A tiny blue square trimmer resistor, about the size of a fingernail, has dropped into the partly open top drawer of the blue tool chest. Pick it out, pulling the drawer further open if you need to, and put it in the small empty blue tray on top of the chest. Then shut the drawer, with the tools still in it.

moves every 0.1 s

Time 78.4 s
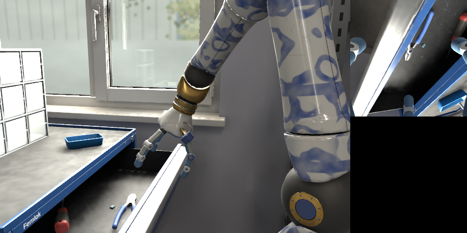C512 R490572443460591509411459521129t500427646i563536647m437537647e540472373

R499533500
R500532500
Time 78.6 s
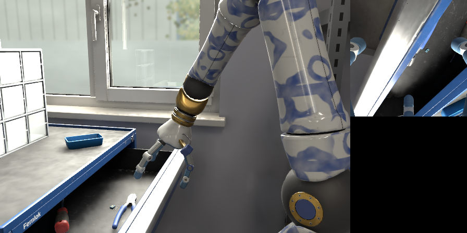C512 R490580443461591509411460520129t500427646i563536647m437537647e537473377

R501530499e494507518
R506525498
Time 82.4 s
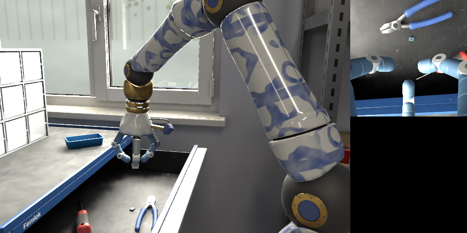C512 R473577449494600506423499437032t500473633i519512633m481511633e521482386

R489546502495490491500t500505500
R492546501495493493500t500497501i499499499
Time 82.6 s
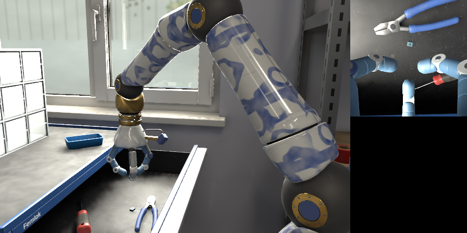C512 R470587450501600501428502431029t500475633i519511633m481511633e515488392

R496542501497496496500t500503499i500500499
R499536501499498498500
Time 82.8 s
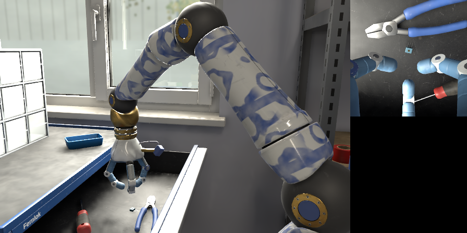C512 R469596450504600499430502428030t500474634i519511632m481511633e510493396

R500527500t500504499
R500518499i500500501
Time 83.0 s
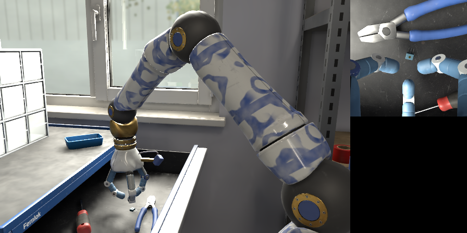C512 R469602450505600499431503428028t500478632i519511632m481511633e508496398

R500510499
hold
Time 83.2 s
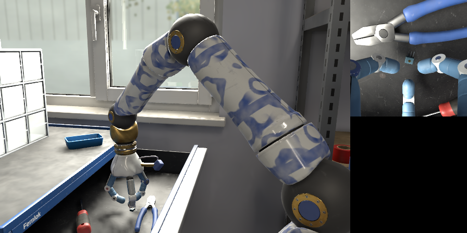C512 R469605450505600499431503428027t500478633i519511633m481511633e508496398

hold
hold
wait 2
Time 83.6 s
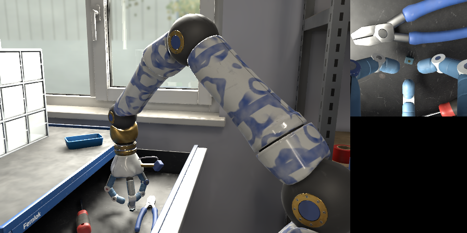C512 R469605450505600499431503428027t500478633i519511633m481511633e508496398

R501502500
R501504500
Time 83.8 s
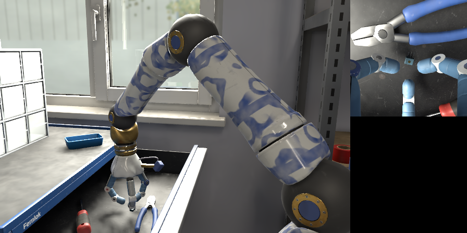C512 R470605450505600499431503428027t500478633i519511633m481511633e508496398

R501505499
R501506499
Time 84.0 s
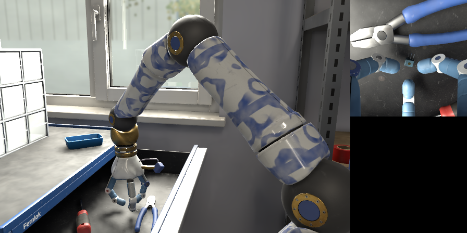C512 R470606450505600499431503428027t500478633i519511633m481511633e508497399

R501506499
R500506500
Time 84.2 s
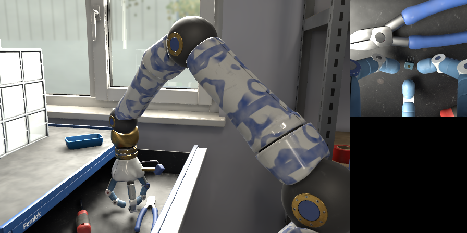C512 R470608450505600499431502428027t500478633i519511633m481511633e507497399

R500505500
R500505500
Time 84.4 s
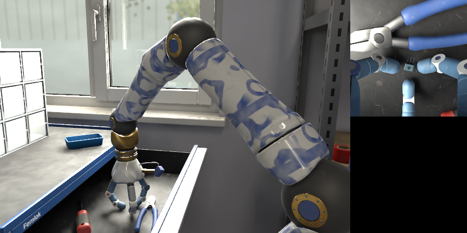C512 R470609450505600499431503428027t500478633i519511633m481511633e507498399

R500506500
R500506500
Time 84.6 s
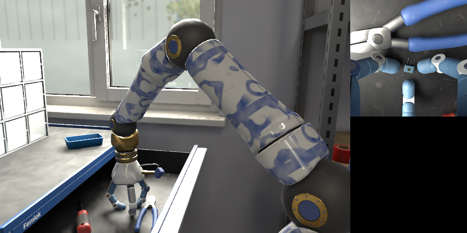C512 R470610450505600499431502428027t500478633i519511633m482511631e507498400

R500499500m499500501
hold
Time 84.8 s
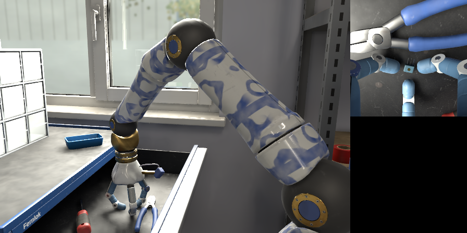C512 R470610450505600499431502428027t500478633i519511633m481511632e507498400

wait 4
Rt500502500i498498499m502499500
R501500500t500505500i495497500m504498500
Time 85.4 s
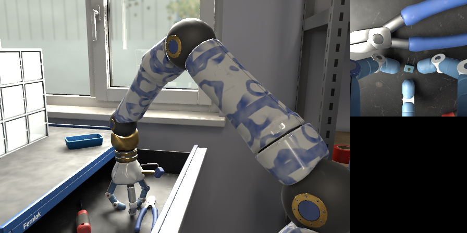C512 R470610450505600499431502428027t500478633i519511633m481511632e507498400

Rm504498500
Rt500504500i496498500m504498500
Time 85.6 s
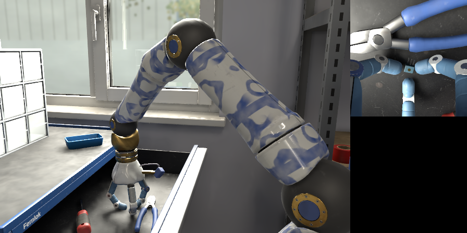C512 R470610450505600499431502428020t500482633i515509633m484509632e507498400

Rt500504500i495497500m504498500
Ri495497500m504498500
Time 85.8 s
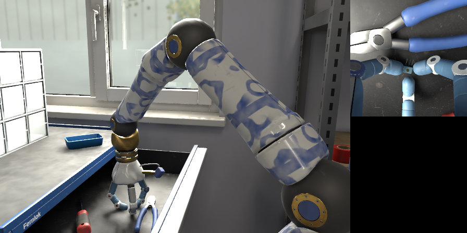C512 R470610450505600499431503428015t500484633i513508633m486508632e507498400

Rt500504500i495497500m504498500
Rt500499500i500500499m504498500
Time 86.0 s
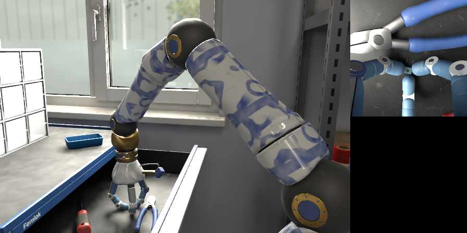C512 R470609450505600499431503428012t500485633i512507634m488507632e507498400

R500501500i501500499m504497500
Rm504497500
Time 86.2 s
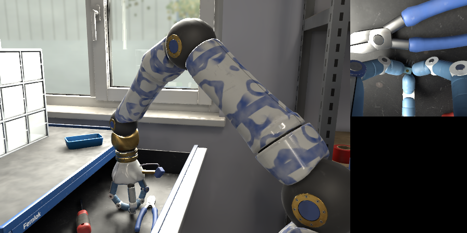C512 R470610450505600499431503428011t500484633i512508633m491506633e507498400

Rm504497500
Rm502499500
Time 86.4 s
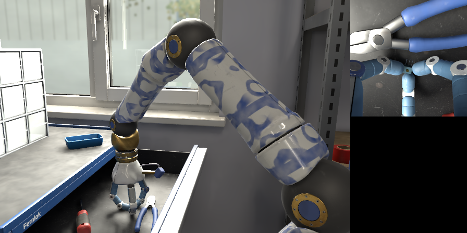C512 R470610450505600499431503428010t500484633i513508633m493504633e507498400

Rt500503498i497498498m502499498
Rt500505498i495497497m503498497
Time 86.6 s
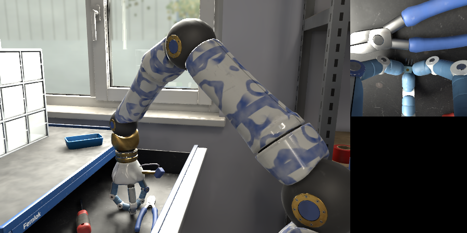C512 R470610450505600499431503428009t500484633i512507633m494504632e507498400

R500501499
Ri495496497
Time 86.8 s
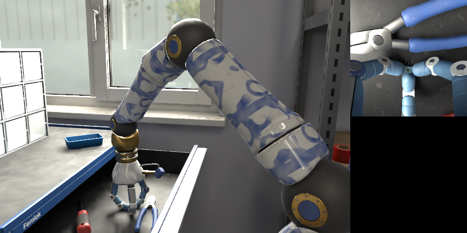C512 R470610450505600499431503428008t500485633i512508633m494503631e507498400

Rm502499499
Ri496495497
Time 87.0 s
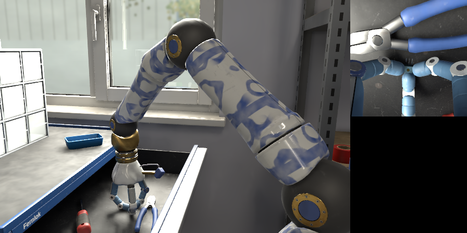C512 R470610450505600499431503428008t500485633i512508633m494503631e507498399

hold
hold
R500495500
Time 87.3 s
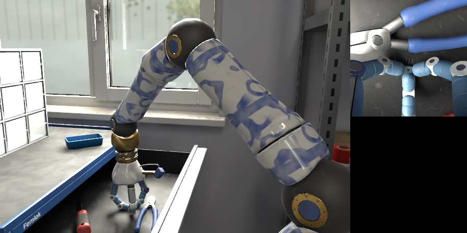C512 R470610450505600499431503428008t500485633i512508633m494503631e507498399

R500488500
R500478501
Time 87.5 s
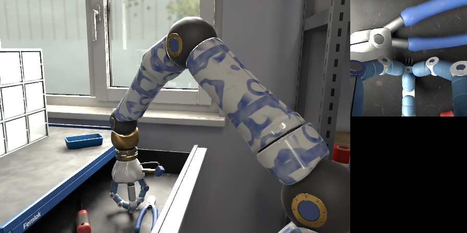C512 R470608450505600499431503428008t500485633i512508633m494503631e507497399

R500469501
R501458500500501500500t500504497i496494496m501499499
